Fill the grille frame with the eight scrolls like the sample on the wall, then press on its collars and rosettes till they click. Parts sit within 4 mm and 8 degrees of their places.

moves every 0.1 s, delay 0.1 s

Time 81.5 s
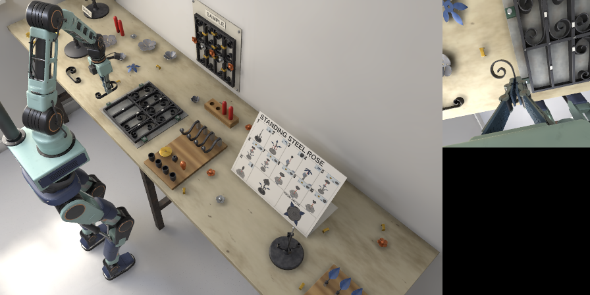C553 R369847594499600501569501427002e354709539

R535510465
R523515477499501500500
R511516489
R502511497
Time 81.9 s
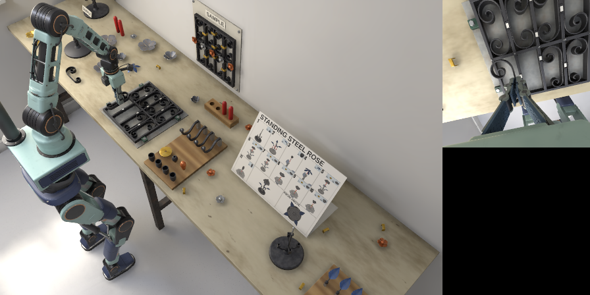C553 R382852581499600500567501426002e361710537

hold
hold
hold
hold
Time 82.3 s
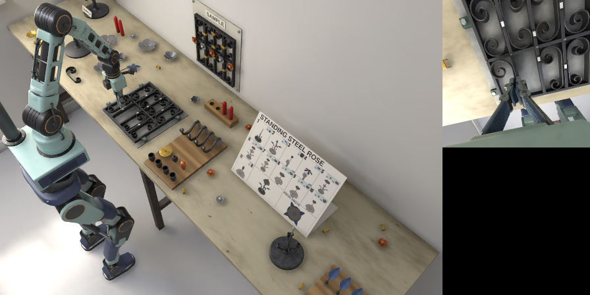C553 R382854581500600500567500426002e361710538

R499501500
R499502500
R499503500
R500504500
R500505500
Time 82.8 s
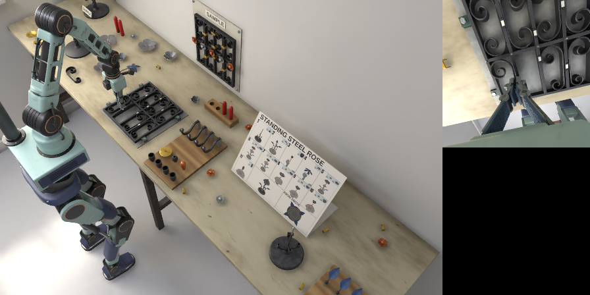C553 R382855581500600500567500426002e361711539

R500505500
R500503500
R500502500
hold
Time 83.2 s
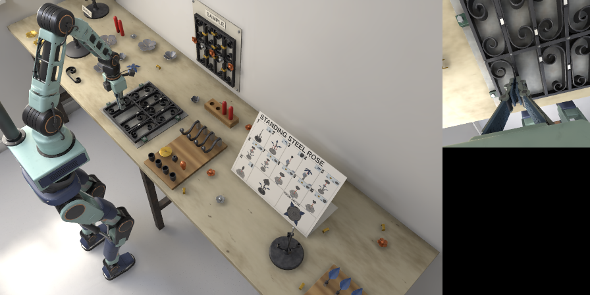C553 R382857581500600500567500426002e362712540

hold
hold
R500500500500500500510
R500500500500500500508
hold
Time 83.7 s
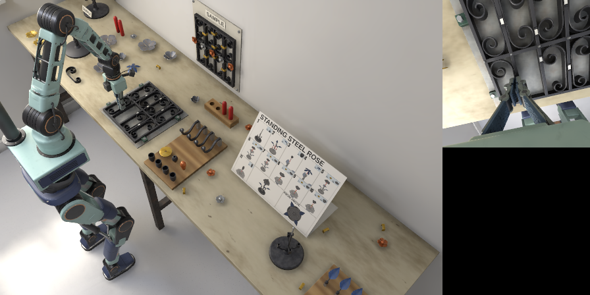C553 R382857581500600500567500426010e362712541

hold
hold
hold
R498491502500499500506
R493481506500496500508
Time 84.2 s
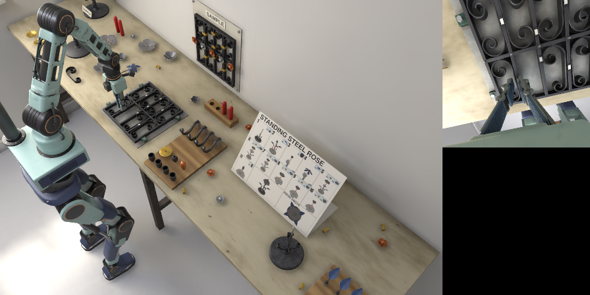C553 R382857581500600500567500426014e362712541

R479477517500487500500
R464479527500478500500
R455484534500473500500
R451489538500471500500
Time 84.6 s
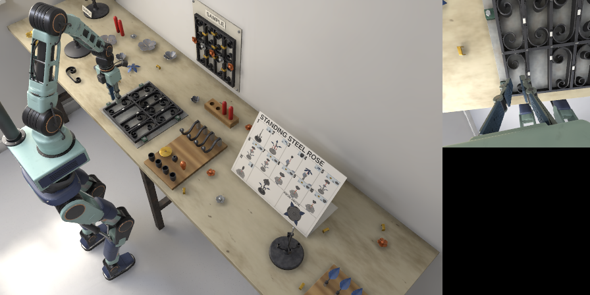C553 R373848588500600500579500439022e356708537

R449493539500470500500
R448496539500469501500
R449498539500469501500
R450500539501470501500
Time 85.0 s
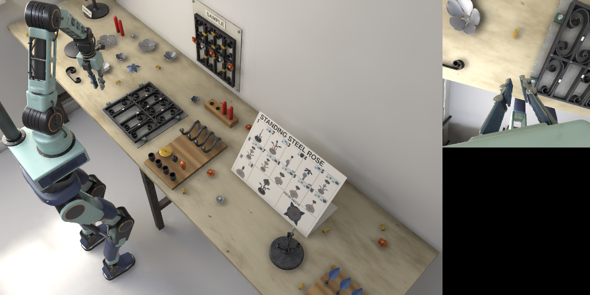C553 R351844604500600499598500480022e350711544

R449502539501470501500
R449503538501470500500
R450506538501470500500
R449509539501470501500
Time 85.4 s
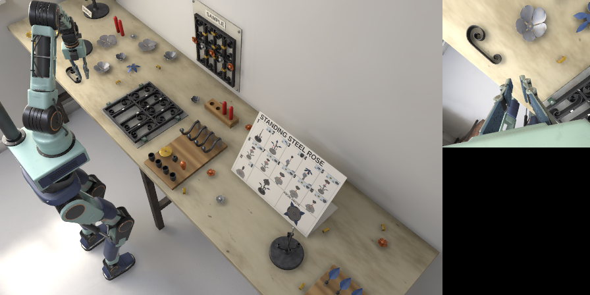C553 R329845621500600499597500525022e346719557

R454514535501473501500
R460518530501476501500
R475520519501485501500
R490519509501494500500
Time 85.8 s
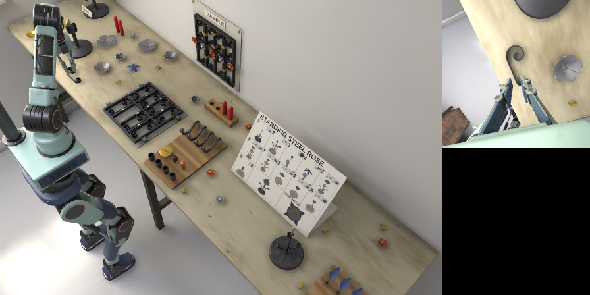C553 R309850636500600499578500563022e339732570

R498511502501498500500
R499504500
hold
R501500500
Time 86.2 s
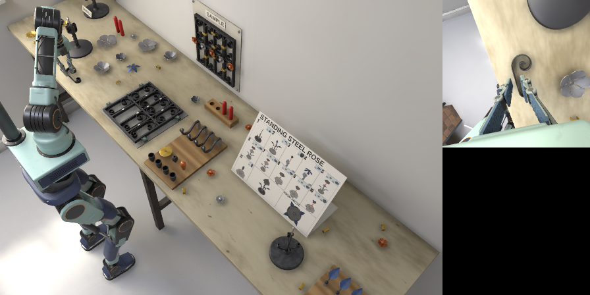C553 R306856639500600500574500567022e338737574

hold
hold
hold
R500502499
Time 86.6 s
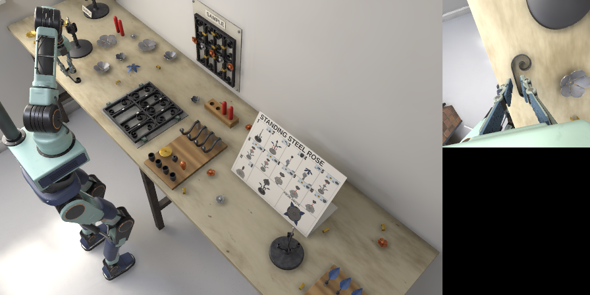C553 R306856639500600500574500567022e338736573

R499504498500499500500
R499509498
R500511499
R500510499
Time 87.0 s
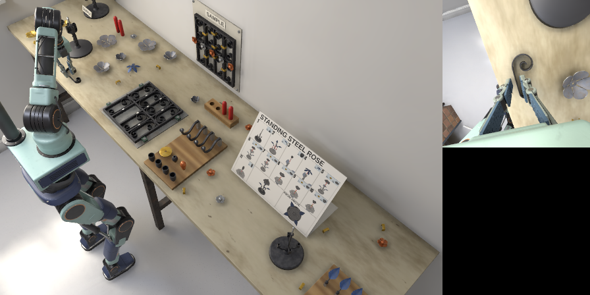C553 R306858638500600500574500568022e338737574

R500505500
R500502500
hold
R500500500500500500478
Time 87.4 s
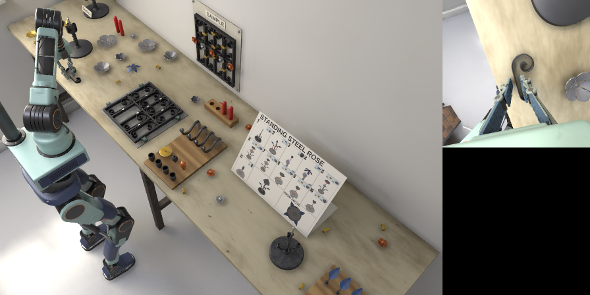C553 R306860638500600500574500568022e338739575

hold
hold
hold
hold
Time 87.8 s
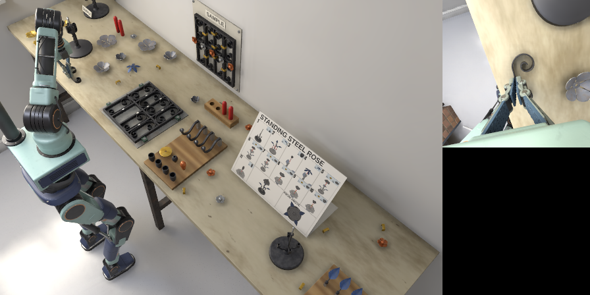C553 R306860638500600500574500568002e338738575

hold
hold
hold
R501490499500501500500
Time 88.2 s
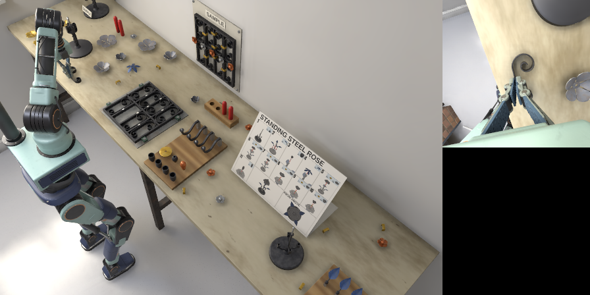C553 R306860638500600500574500568002e338738575

R505480497500503500500
R517472488500509500500
R530470478500517500500
R540475470500523500500
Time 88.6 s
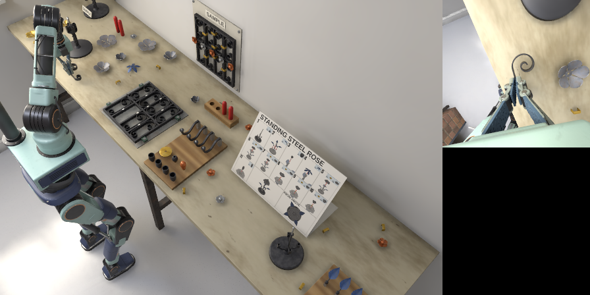C553 R311852634500600500580500560002e339733571

R544481466499525500500
R546487465499527500500
R547490465499528500500
R548493464499527499500
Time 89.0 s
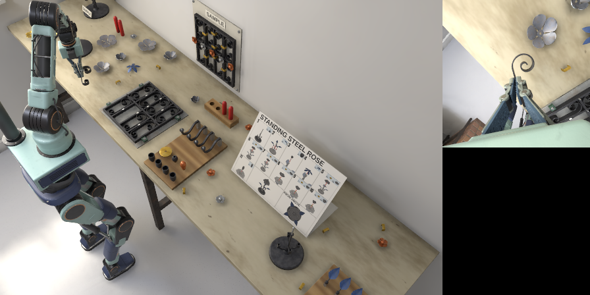C553 R333844618499600501598500520002e347716553

R547495464499527499500
R547498464499528500500
R548499464499528500500
R548501463499528500500
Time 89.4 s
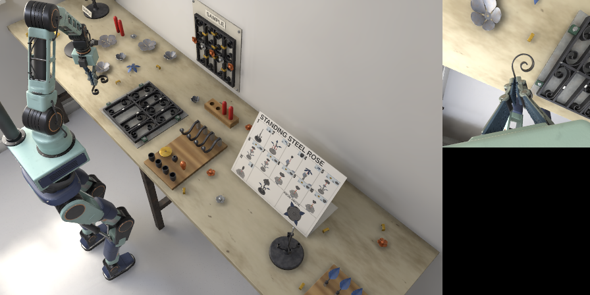C553 R353842602499600500598501478002e351709541

R547503464499527499500
R547506465499527499500
R546509465499526499500
R541513469500523499500
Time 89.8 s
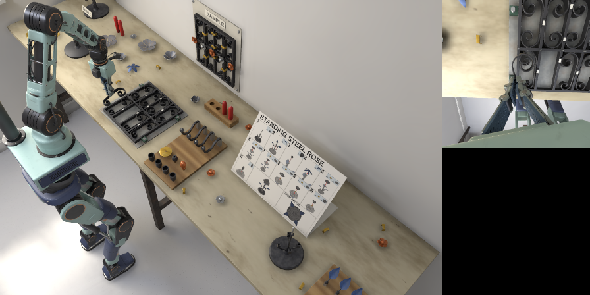C553 R374845586499600500581501441002e356707535

R533516474500520499500
R520518484499512500500
R509516493499505500500
R503510499
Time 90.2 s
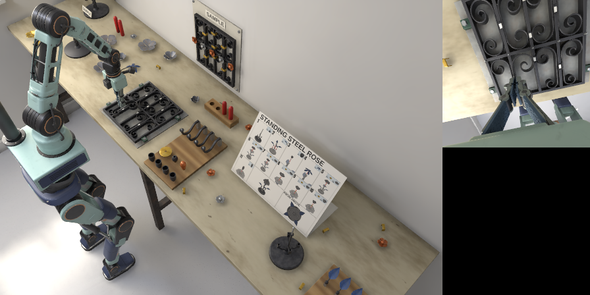C553 R384853579499600500567501426002e361709536

R500503500500500499500
hold
hold
hold
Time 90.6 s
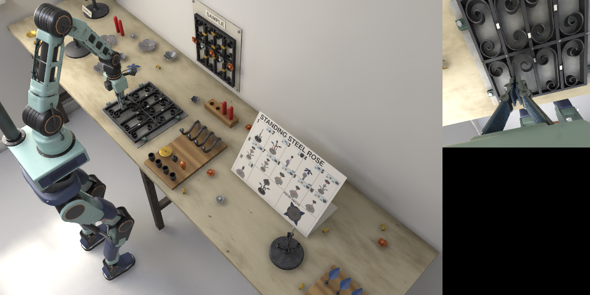C553 R384853579500600500567500426002e361710537

R500502500
R500504500
R500505500
R500505500
R500504500
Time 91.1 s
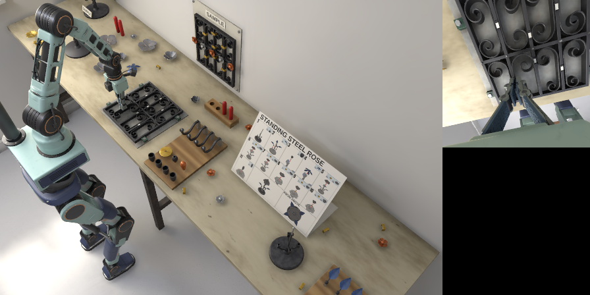C553 R384855579500600500567500426002e362711539

R500504500
R500503500
R500502500
hold
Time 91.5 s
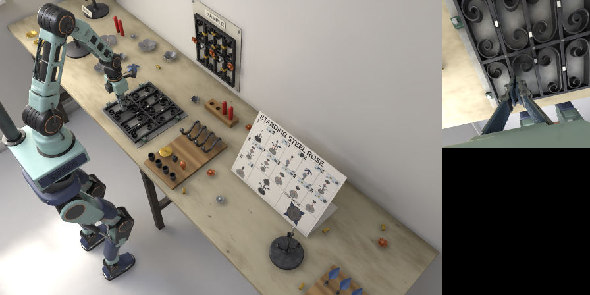C553 R384857579500600500567500426002e363711540

hold
hold
R500500500500500500510
R500500500500500500508
hold
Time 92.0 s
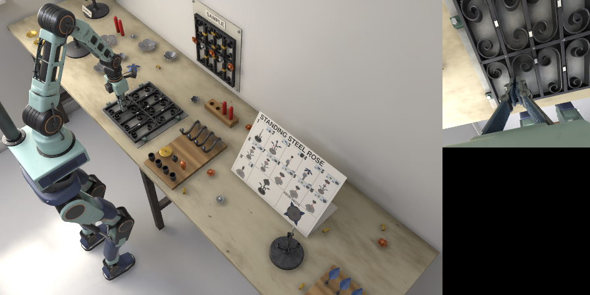C553 R384857579500600500567500426003e363712540

hold
hold
hold
R499493502500499500506
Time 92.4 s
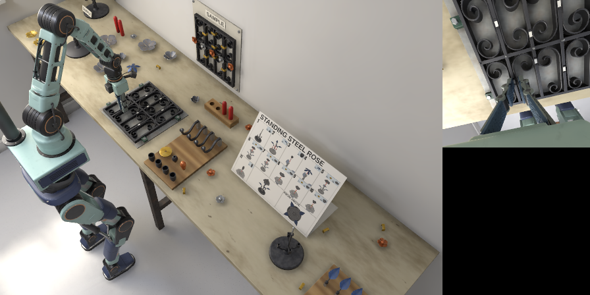C553 R384857579500600500567500426014e363712540

R498485506500495500519
R495482519500484500500
R490484533500472500500
R487489543500464500500
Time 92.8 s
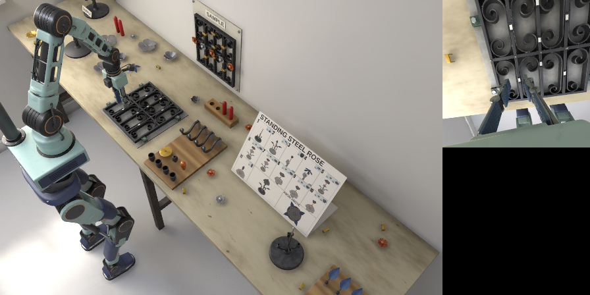C553 R382851584500600500578500438033e361710538

R485493547500460501500
R484497549500459501500
R484499550501458500500
R484502550501458500500
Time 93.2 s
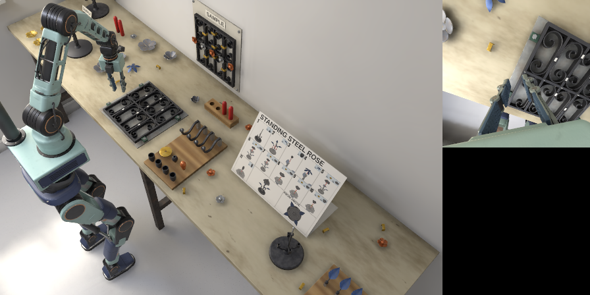C553 R375848608500600499600500501033e364716547

R485505547501460500500
R486509543501463501500
R489512536501470500500
R493514523501481500500
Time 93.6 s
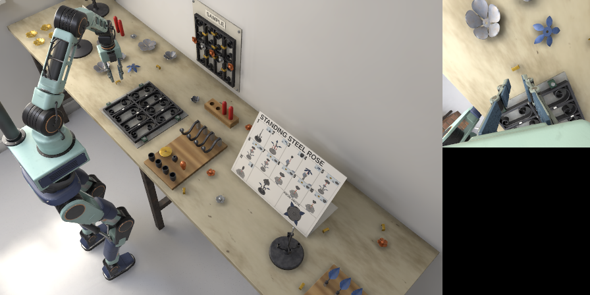C553 R369851626500600499585500553033e368727558

R496515511501491500500
R499509502501497500500
hold
R500500499
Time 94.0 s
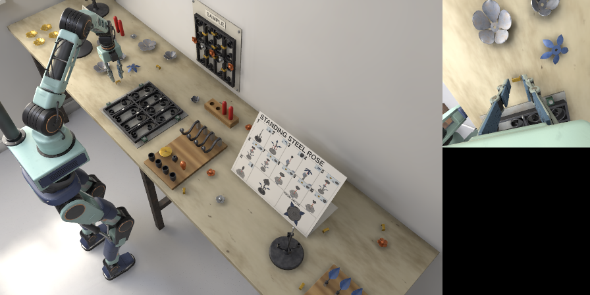C553 R368855629500600500580500560033e368730561

hold
hold
R501500500
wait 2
R500504500
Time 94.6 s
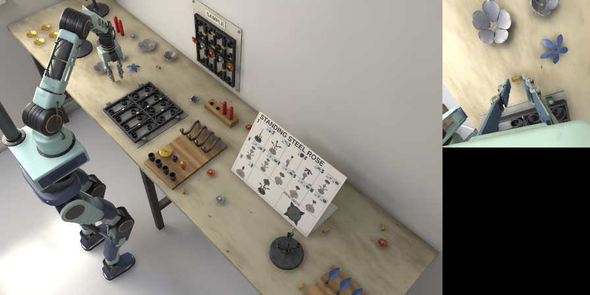C553 R368856629500600500580500560033e368730561

R500508499
R501510499
R500509499
R500506500
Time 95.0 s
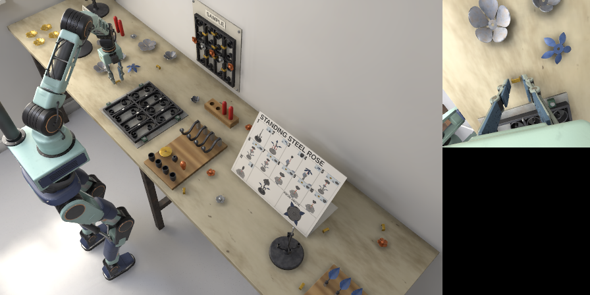C553 R369859628500600500580500560033e369732562

R500503500
R500501500
hold
R500500500500500500467
hold
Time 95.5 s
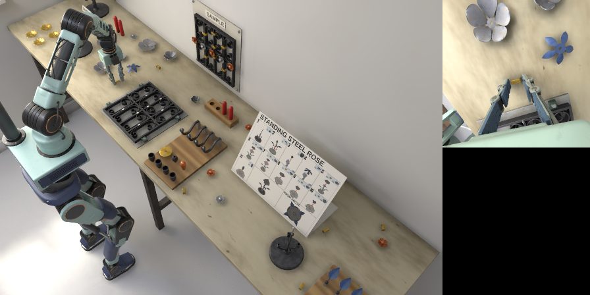C553 R369860628500600500580500560033e369732562

hold
hold
hold
hold
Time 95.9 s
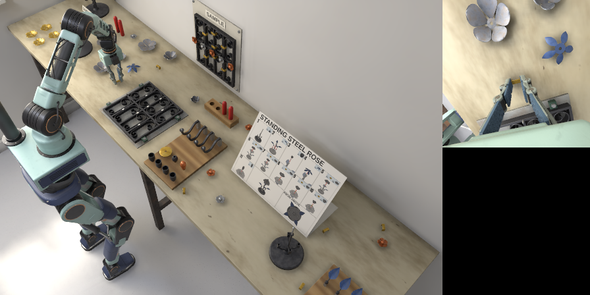C553 R369860628500600500580500560022e369732562

hold
hold
R501491500500501500500
R504481497500505500500
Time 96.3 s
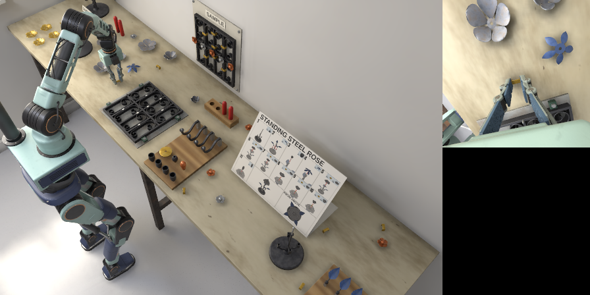C553 R369860628500600500580500560022e369732562

R515473490500516500500
R527471482500529500500
R535476477500537501500
R538483475499540500500
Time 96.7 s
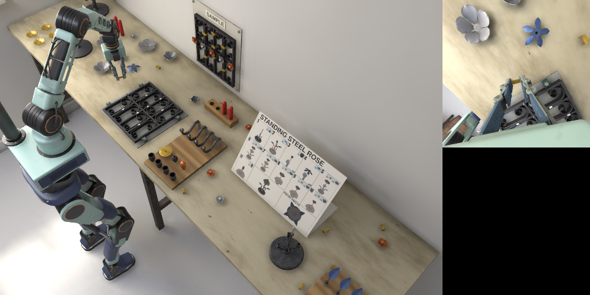C553 R377848623500600501595500533022e368725556

R538489475499541500500
R538493475499542500500
R538499474499542500500
R538503475499541499500e508498492
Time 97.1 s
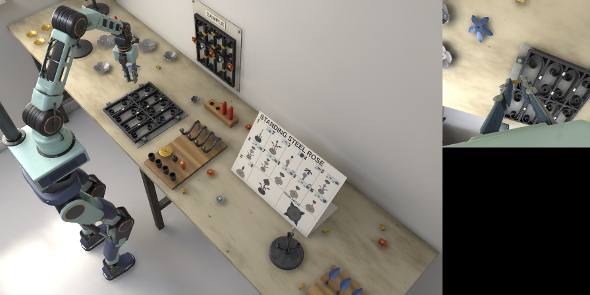C553 R395844610499600500593501463022e370719547

R534510478499537499500e510502496
R528517481499530500500e509506502
R517520488500518500500
R507517495500508499500
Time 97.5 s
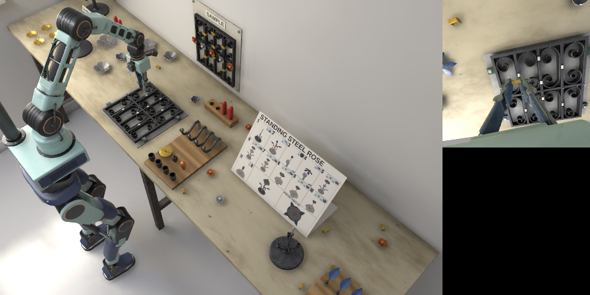C553 R407849603499600500570500428022e373721547

R501510499
hold
hold
R500500499
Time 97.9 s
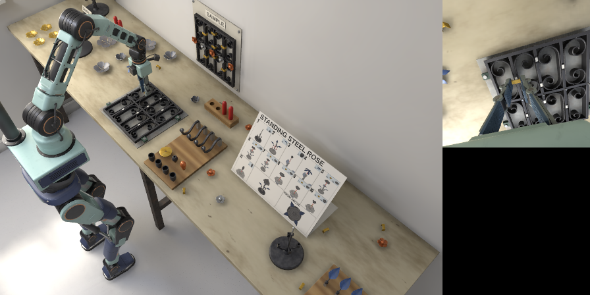C553 R408853602500600500567500426022e374723549

hold
R500500500
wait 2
R500502500
R499504500
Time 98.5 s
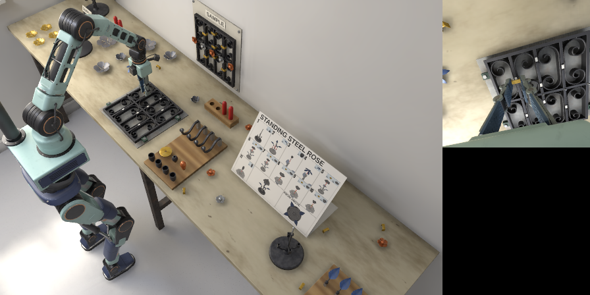C553 R408853602500600500567500426022e374722548

R500505500
R500505500
R500507501
R500509500
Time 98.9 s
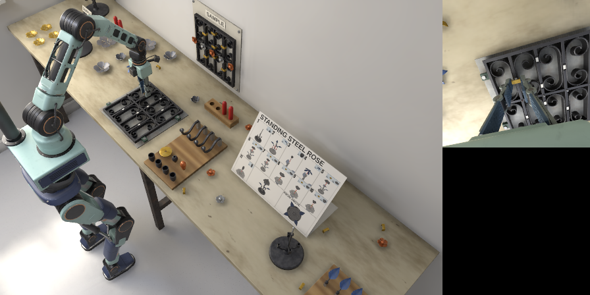C553 R407855602500600500567500426022e375723549

R500506500
hold
hold
R500500500500500500510
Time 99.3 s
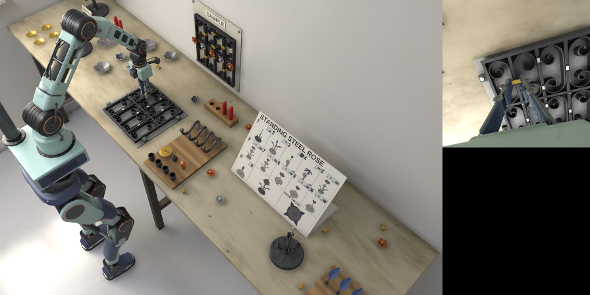C553 R407857602500600500567500426022e375725550

R500500500500500500507
hold
hold
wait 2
R500496500
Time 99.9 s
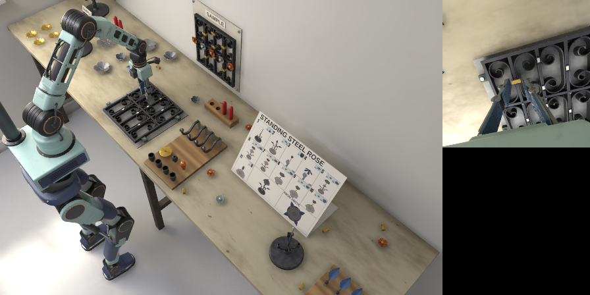C553 R407857602500600500567500426029e375725550

R500493500501500500483
R500494500
hold
hold
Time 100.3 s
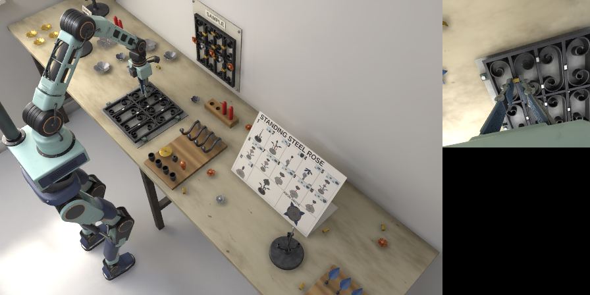C553 R407855602500600501567500426012e375723549

hold
R500502500
R500505500
R500507501
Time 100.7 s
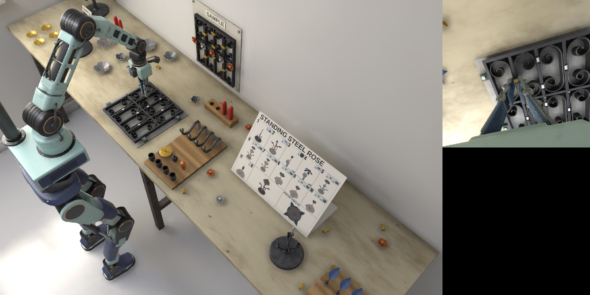C553 R407856602500600500567500426012e375724550

R500509500
R500514500
R500517500
R500518500499500501500
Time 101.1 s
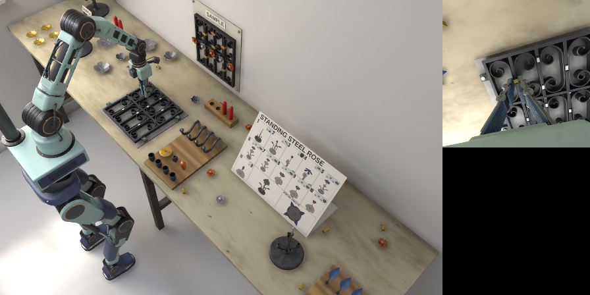C553 R407857602501600501567500426012e375724550

hold
hold
R501500503500500500506
R502485510501500499521
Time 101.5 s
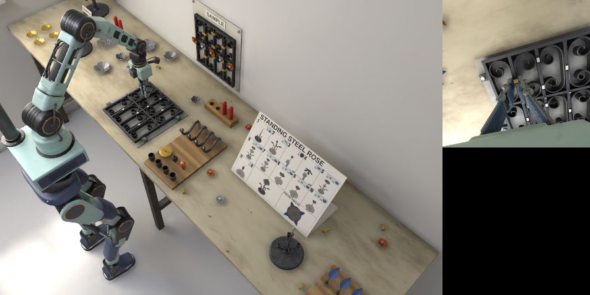C553 R407856602500600500567500426013e375724550

R504477528502499498500
R506479544502498498500
R509489559503497497500
R510495563503497497500
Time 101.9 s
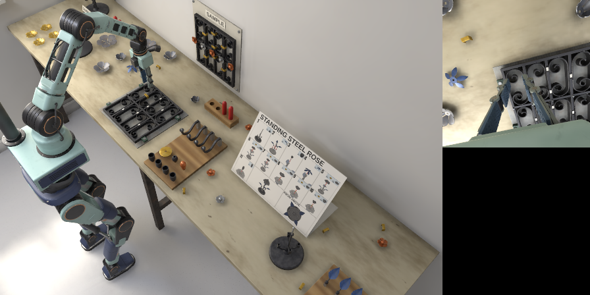C553 R410849617503600503569500427033e374725552

R509499563503497497500
R510503563504497496500
R509509559504497496500
R508512551504497497500
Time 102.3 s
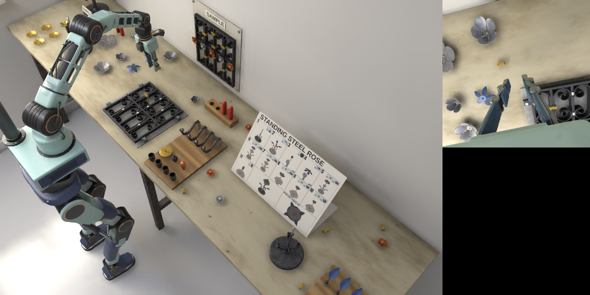C553 R414849647508599507572500431033e375745569

R505516533
R503517515
R501511505502500499500
hold
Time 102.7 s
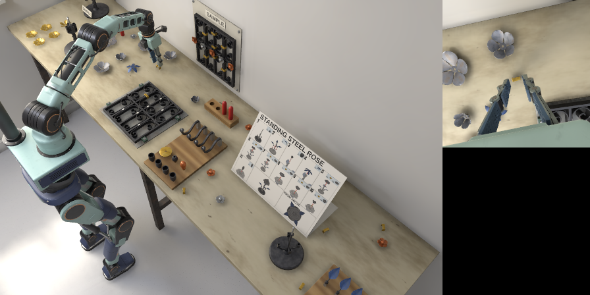C553 R416855656509599510573500432033e375756574

hold
hold
hold
R500505500500499500500
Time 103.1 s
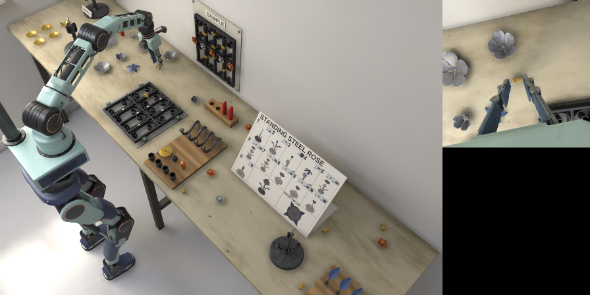C553 R416855656509599510573500432033e375756574

R500509500
R500510500499499500500
R501507500
R500505500
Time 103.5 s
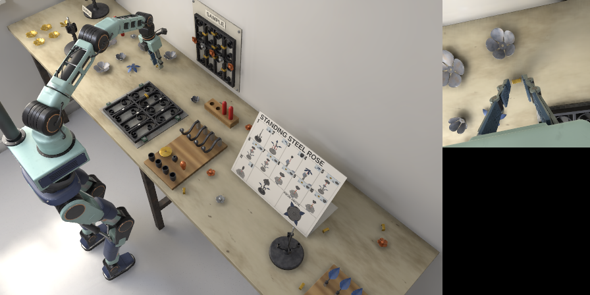C553 R416859656509599510574500433033e375758574

R500504500
hold
hold
R500500500500500500467
